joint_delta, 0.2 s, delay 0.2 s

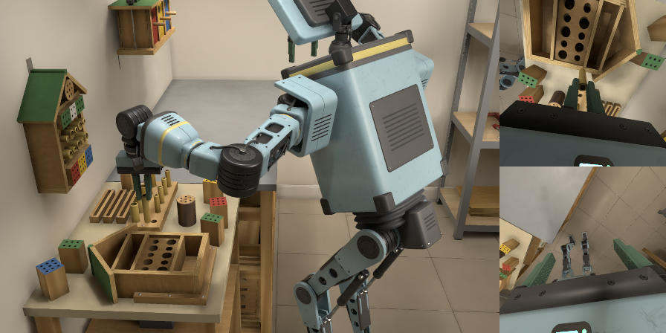R joints 131 37 -67 110 -65 115 -99, 399 -165 1173, 0 0 -100, 0 -100 0, 110. L joints 124 117 -88 107 -91 101 -57, 230 646 985, 0 0 -100, 72 69 0, 15. Torso joints 420. Base. Camera -837 1251 1665, 66 -61 -45, -68 -73 -1

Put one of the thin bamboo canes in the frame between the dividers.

R499500499500499499499500 L413580542418517457340485 T501
